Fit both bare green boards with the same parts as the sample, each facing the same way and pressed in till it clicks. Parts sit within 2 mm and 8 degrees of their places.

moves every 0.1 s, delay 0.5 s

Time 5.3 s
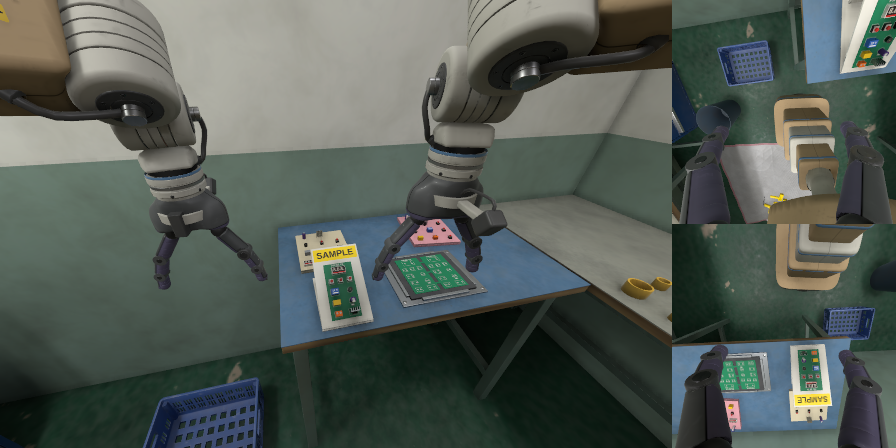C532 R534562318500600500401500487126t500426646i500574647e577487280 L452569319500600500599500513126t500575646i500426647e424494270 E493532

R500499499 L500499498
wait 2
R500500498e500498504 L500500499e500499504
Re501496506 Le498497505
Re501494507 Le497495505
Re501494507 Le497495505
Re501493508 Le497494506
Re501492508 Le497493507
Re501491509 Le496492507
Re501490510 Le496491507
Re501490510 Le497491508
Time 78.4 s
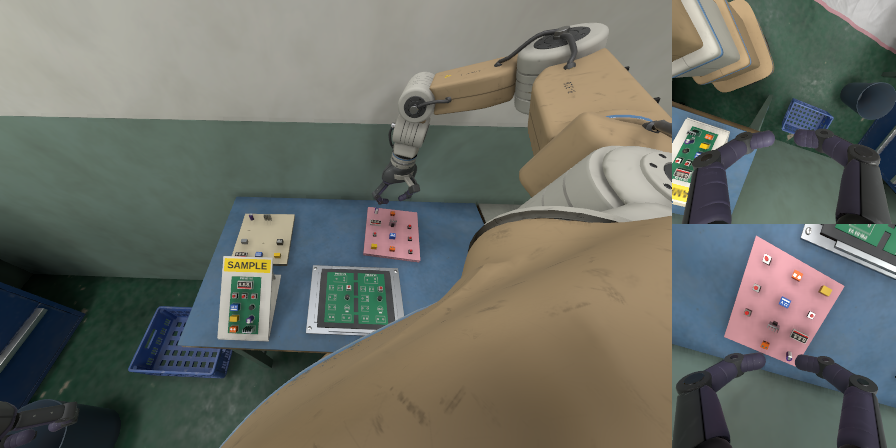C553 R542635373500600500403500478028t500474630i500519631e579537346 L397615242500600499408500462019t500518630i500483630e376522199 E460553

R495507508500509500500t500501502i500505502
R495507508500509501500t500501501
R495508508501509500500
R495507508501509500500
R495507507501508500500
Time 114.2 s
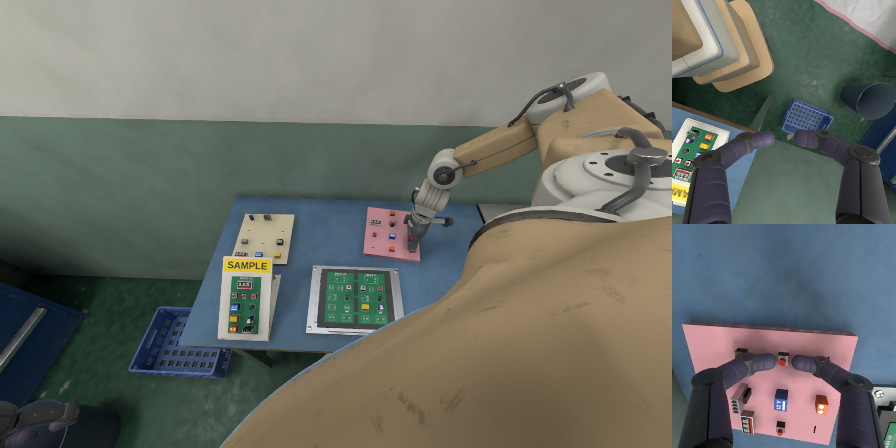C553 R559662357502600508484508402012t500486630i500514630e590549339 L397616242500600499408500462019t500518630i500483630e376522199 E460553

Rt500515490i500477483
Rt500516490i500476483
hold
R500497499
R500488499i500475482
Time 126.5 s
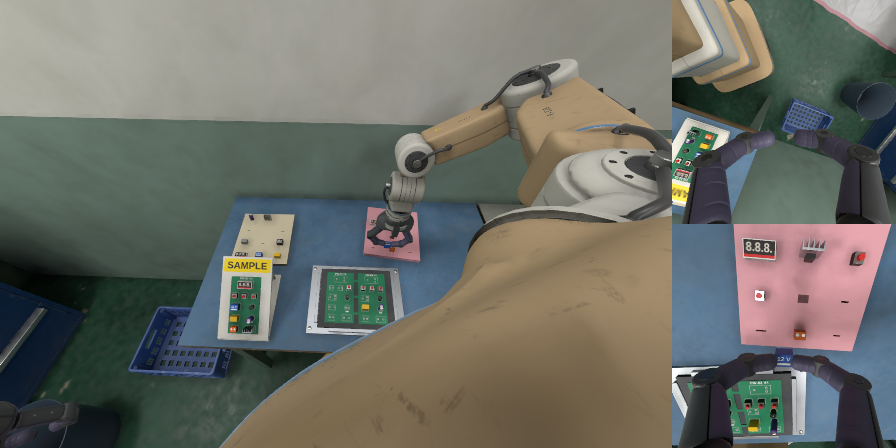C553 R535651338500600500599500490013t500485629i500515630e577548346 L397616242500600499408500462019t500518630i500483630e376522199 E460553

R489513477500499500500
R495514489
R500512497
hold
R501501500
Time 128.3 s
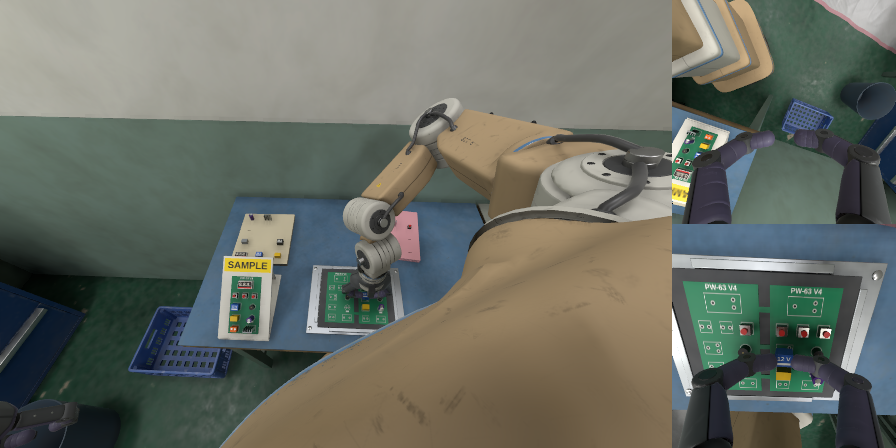C553 R521659308500600500600500496013t500485629i500515630e549562346 L397616242500600500408500462019t500518630i500483630e377522199 E460553

hold
R500501499
R500504499
R501505499
R501507499
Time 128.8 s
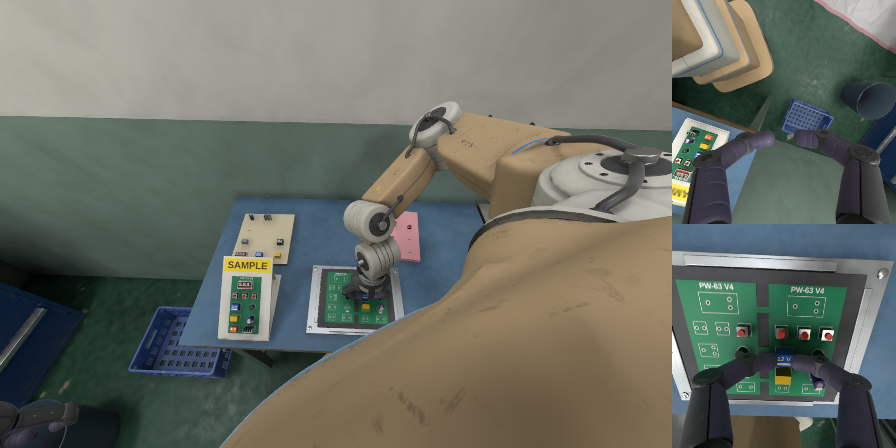C553 R521660308500600500600500496013t500485629i500515630e549563346 L397616242500600500408500462019t500518630i500483630e377522199 E460553

hold
R501505499
R501502499
R501499499
R501498499
hold
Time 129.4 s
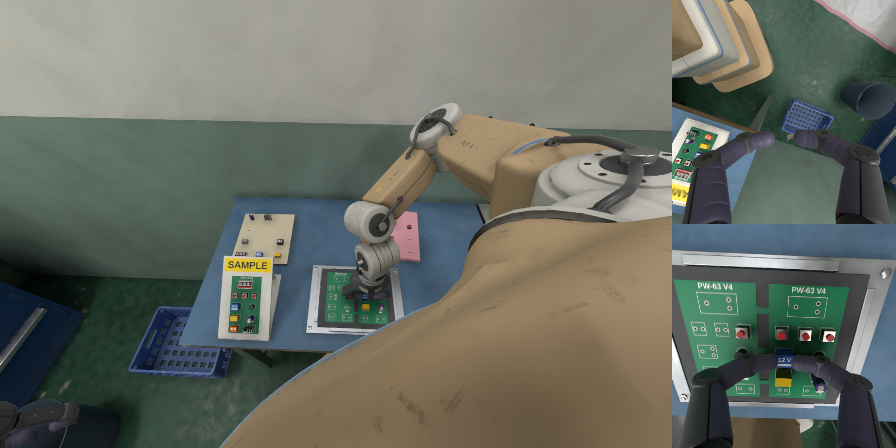C553 R521661309500600500600500496014t500485628i500516629e549564346 L397616242500600500408500462019t500518630i500483630e377522200 E460553

hold
Rt500508495i500486492
Rt500500499i500499500
Rt500498500i500502500
Rt500496500i500504500
Rt500495501i500505500
Rt500496500
hold
Rt500499500
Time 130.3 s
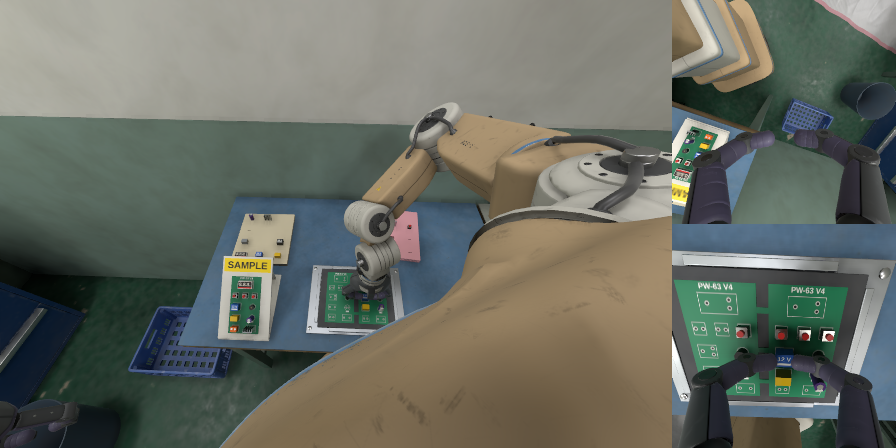C553 R521660308500600500600500496015t500484629i500515630e549563346 L397616242500600500408500462019t500518630i500483630e377522199 E460553

hold
hold
R501494500t500500501
R501486500
R502481501
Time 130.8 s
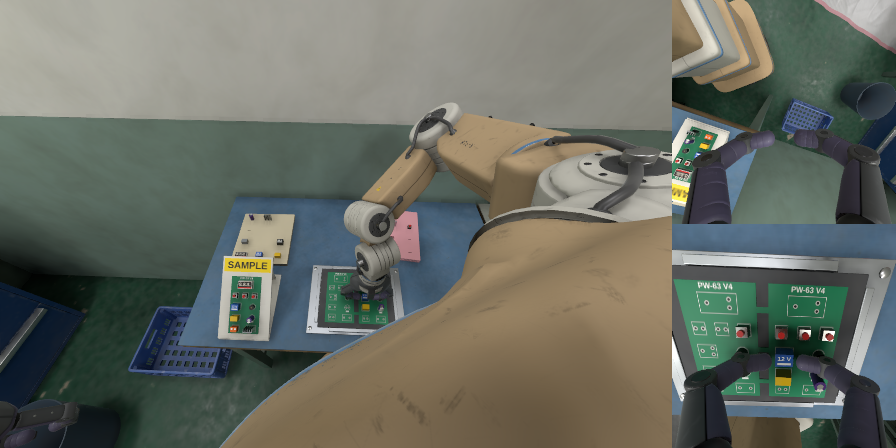C553 R521661308500600500600500496026t500479629i500521630e549564346 L397616242500600500408500462019t500518630i500483630e377522199 E460553

R504480505
R510485515500501500500
R519493530500503500500e538481504
R527498543500504500500
R534499553500504500500
R536499555500504500500
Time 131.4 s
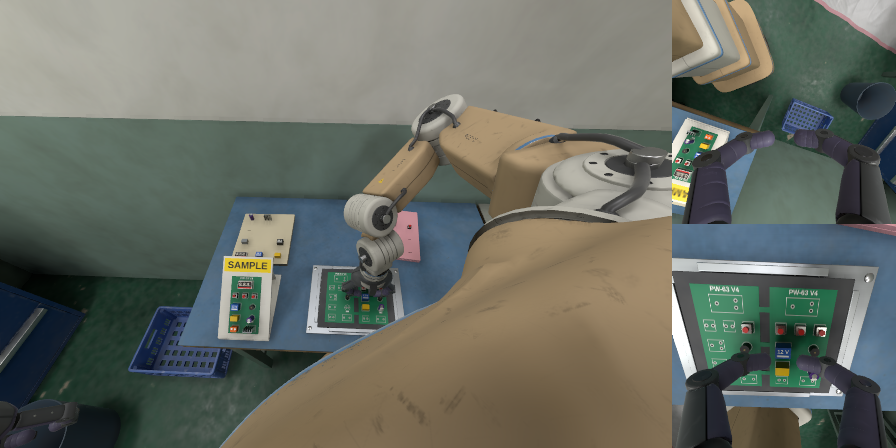C553 R522654310500600500600500496026t500479630i500521630e550559347 L397616242500600500408500462019t500518630i500483630e377522199 E460553

R534499553500504500500
R527500543500504500500
R518502529
R510502515501501500500
hold
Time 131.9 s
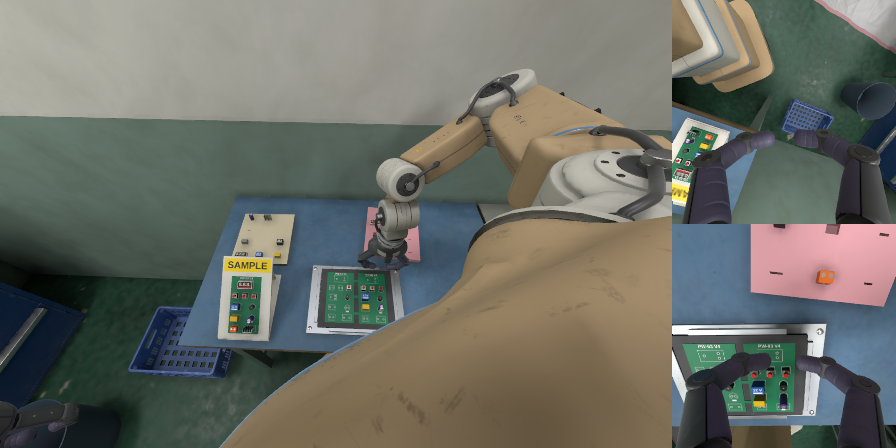C553 R535652333500600500599500490026t500479630i500521630e577549346 L397615242500600500408500462019t500518630i500483630e376522199 E460553

hold
hold
hold
hold
R499499498
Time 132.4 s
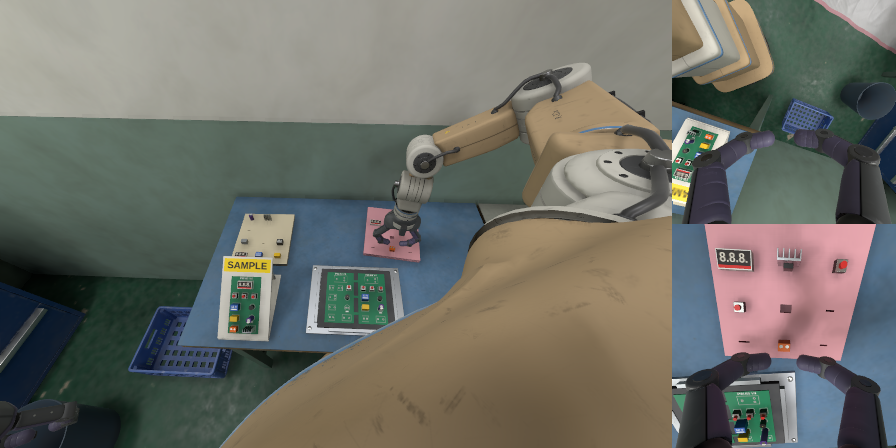C553 R544653347500600500599500486026t500479630i500521630e585547342 L397616242500600499408500462019t500518630i500483630e376522199 E460553

hold
hold
hold
Rt500502499i500498499
Rt500504498i500494498
Rt500502499i500498499
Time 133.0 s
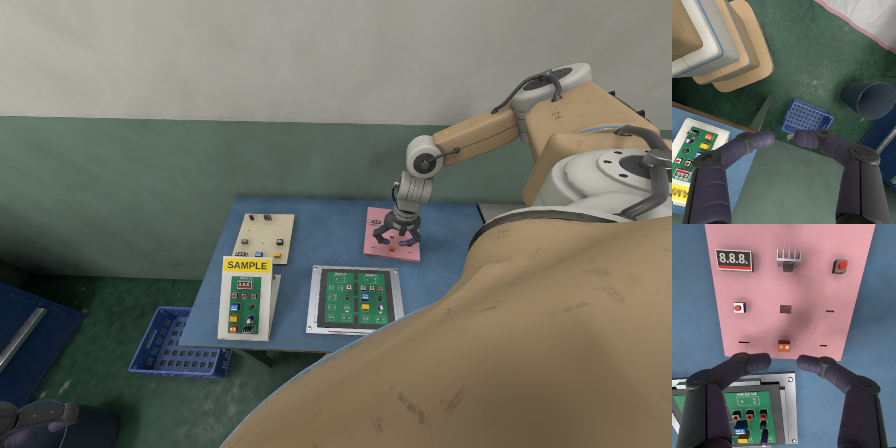C553 R544654347500600500599500486026t500479630i500521630e585547343 L397616242500600499408500462019t500518630i500483630e376522199 E460553

Rt500503499i500495498
Rt500499501i500502501
hold
Rt500498501i500503502
R500502499
R501509499
R501514499
R500515499
R500512499
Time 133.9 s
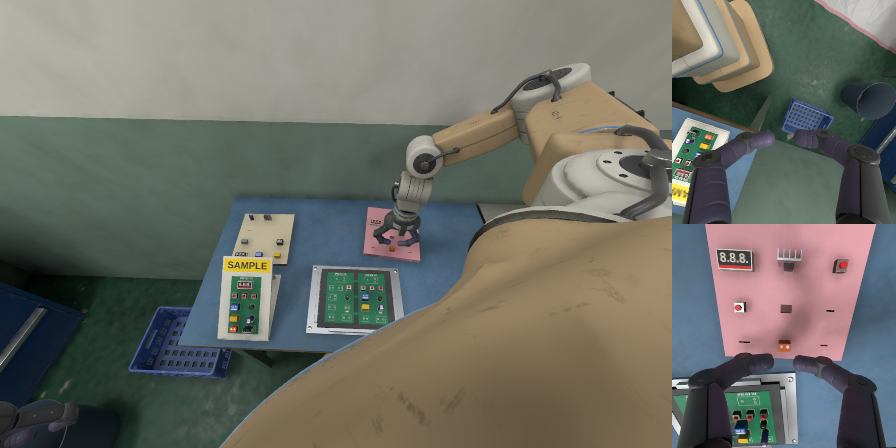C553 R544654347500600500599500486021t500481630i500518630e585547343 L397616242500600499408500462019t500518630i500483630e376522199 E460553

R501508499500500500500
hold
R500500499
hold
hold
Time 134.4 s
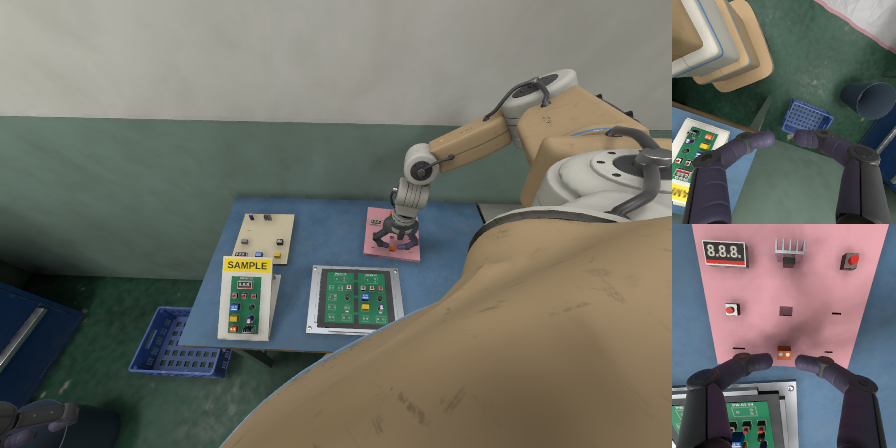C553 R544660347500600500599500486022t500480630i500519630e582551343 L397616242500600499408500462019t500518630i500483630e376522199 E460553

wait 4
R501498499
hold
R500498499
hold
Rt500506500i500495500
hold
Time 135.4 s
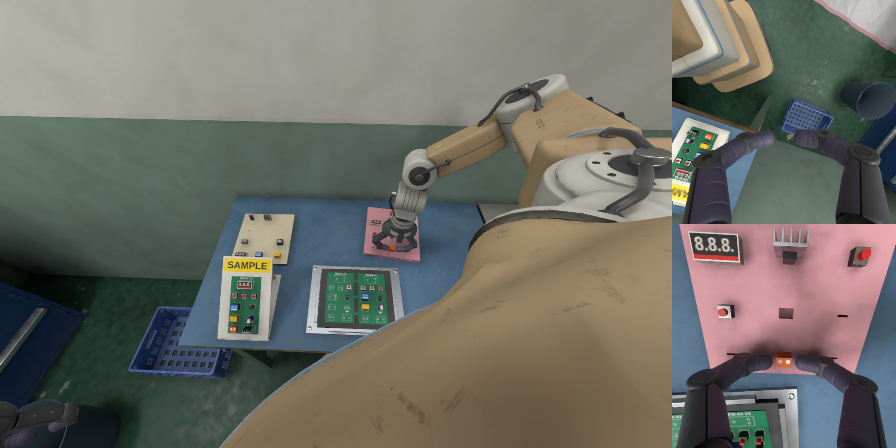C553 R544662347500600500599500486022t500480630i500519630e582551343 L397616242500600499408500462019t500518630i500483630e376522199 E460553

Ri500495500
Rt500503500i500495500
Rt500501498i500495497
Rt500508494i500485491
Rt500514490i500477484
Rt500515490i500477483
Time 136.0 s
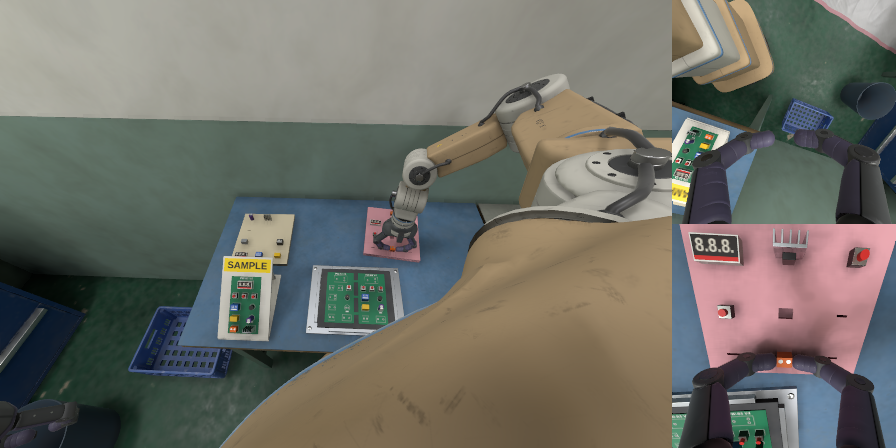C553 R544662347500600500599500486014t500485630i500516631e582551343 L397616242500600499408500462019t500518630i500483630e376522199 E460553

Rt500516490i500476483
hold
hold
R500488499i500475483
R500478499e505488500
R498476495e504488500
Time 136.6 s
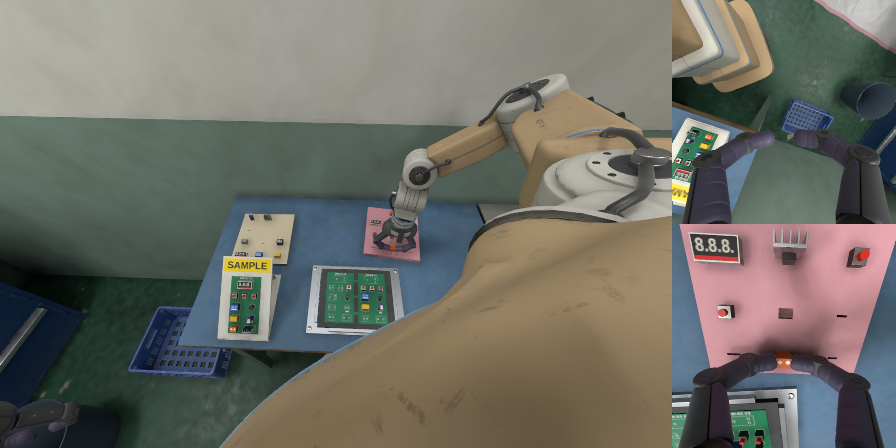C553 R544662347500600500599500486011t500486629i500513630e582551343 L397616242500600499408500462019t500518630i500483630e376522199 E460553

R496480489500499500500e500491501
R489487475e494498503
R483494462500498499500
R476498449500497499500
R473499442500496500500
R472499440500496500500
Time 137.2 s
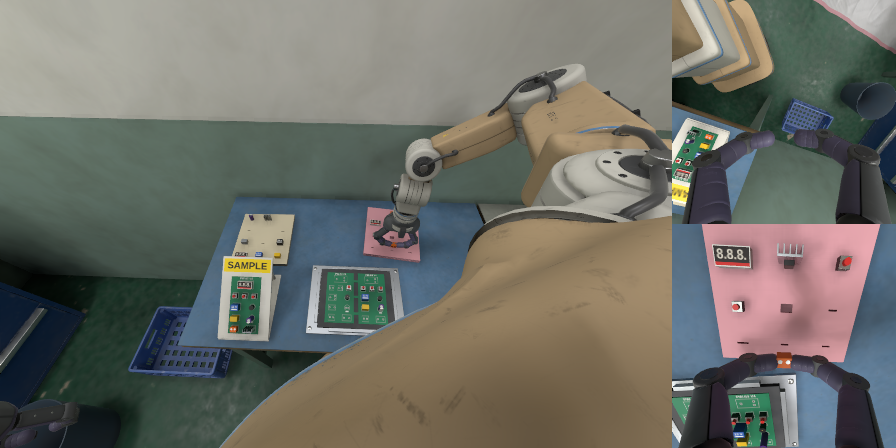C553 R543653345500600500599500486010t500486629i500513630e584547343 L397616242500600499408500462019t500518630i500483630e376522199 E460553

R473499440499497500500e432521505
R474499443499497500500
R477500448500497500500
R483506461
R489513475499499500500
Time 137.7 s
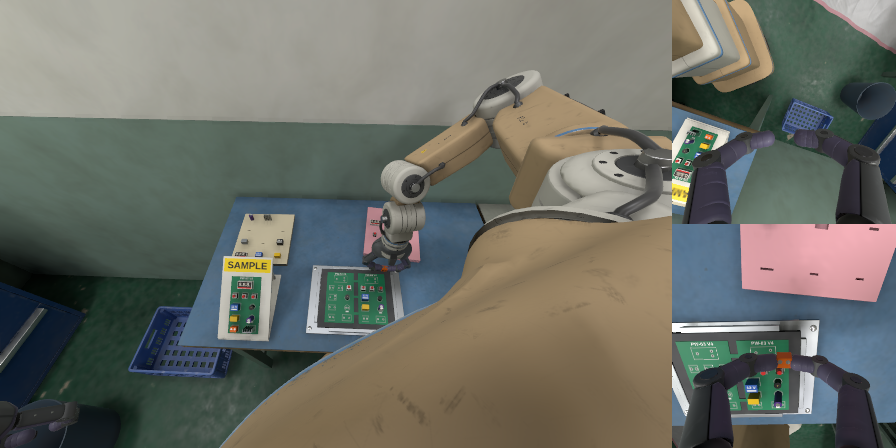C553 R531652319500600500600500492010t500486629i500513630e567554347 L397616242500600499408500462019t500518630i500483630e376522199 E460553

R495515488
R500512496
R502506500
R501502500
hold
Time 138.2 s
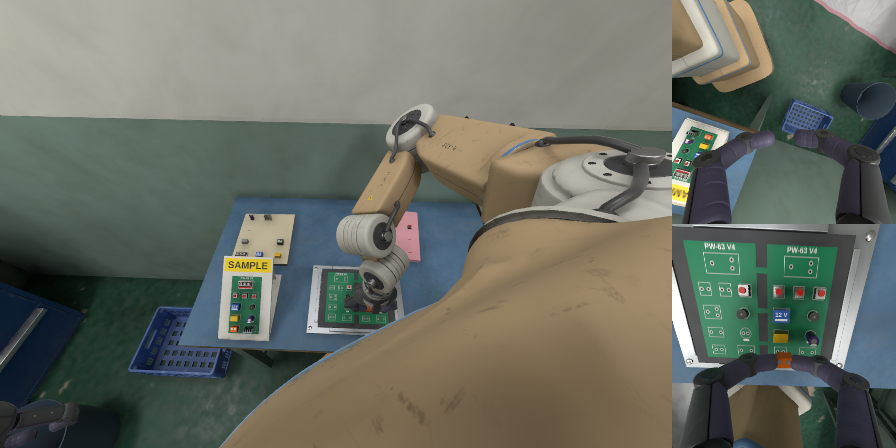C553 R521655296500600500600500496010t500486629i500513630e537565343 L397616242500600500408500462019t500518630i500483630e377522200 E460553

hold
hold
hold
hold
R502499500
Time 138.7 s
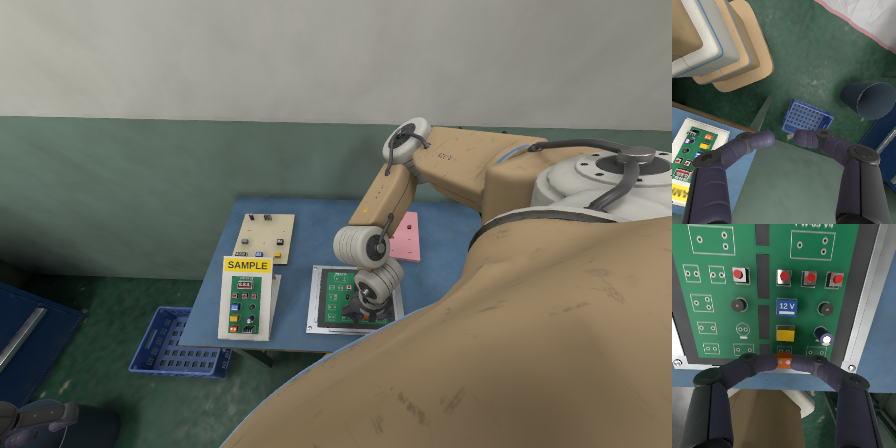C553 R520659295500600499600500497010t500486629i500513630e537568342 L397616242500600500408500462019t500518630i500483630e377522199 E460553

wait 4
R501499499501500500500
hold
hold
hold
R500500500
